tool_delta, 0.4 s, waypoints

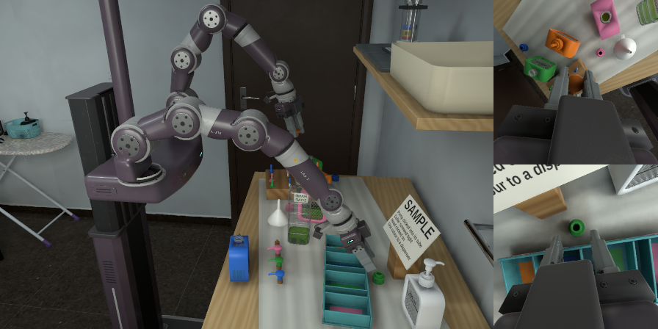R 320 665 849, 53 84 -11, -21 0 -98, 44. L 168 429 1279, 29 96 0, -76 23 -61, 24. Base. Camera 742, -1 40 92, 100 3 0

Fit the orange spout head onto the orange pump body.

R500500500 L498424605473511518476 B500500500
